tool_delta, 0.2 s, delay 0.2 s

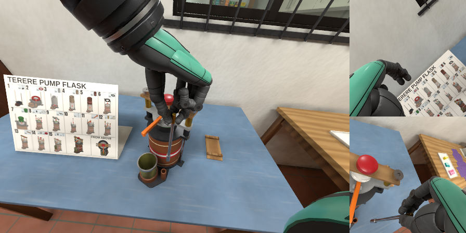R 5 141 168, 3 100 -9, 82 3 58, 0, tips 15 39 125, 23 52 125, 6 56 126, -9 41 60, -21 40 55. L -453 -2 101, 10 94 34, -27 35 -90, 72, tips 15 -3 125, 24 -90 125, 6 -90 125, -10 -41 66, -22 -39 60. Base. Head -19 27. Camera 469, 5 64 77, 100 -8 0

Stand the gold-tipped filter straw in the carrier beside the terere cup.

R520489570502499511500t498504499i500500500m500497499r500500501l500500500 L500500500t500500500i500500500m500501500r500500500l500500500 B500500500
